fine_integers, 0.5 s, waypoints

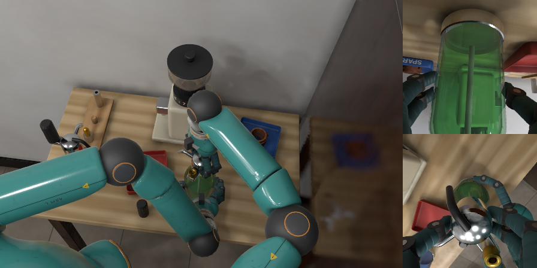R 501 -28 217, 0 -1 -100, -46 -89 1, 42, tips 0 -30 145, 12 30 146, -12 30 146. L 496 -31 84, 71 47 -53, -55 83 -1, 80, tips 0 48 145, 12 -49 147, -12 -48 146. Base. Camera 62 -255 1142, 47 25 -85, 53 -85 4
50108,-2768,21744,30445,-7364,107,4237,0,-2964,14490,1152,2993,14629,-1152,2973,14618,49647,-3145,8398,-6256,20491,3383,7993,0,4833,14516,1151,-4909,14650,-1152,-4830,14622,0,0,0

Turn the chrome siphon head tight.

50154,-2891,21746,29348,-10954,110,2653,0,421,13008,1151,233,13735,-1152,196,13733,49613,-3147,8179,-6330,20511,3397,6494,0,1878,14057,1151,-2639,14472,-1151,-2337,14420,6,-13,1
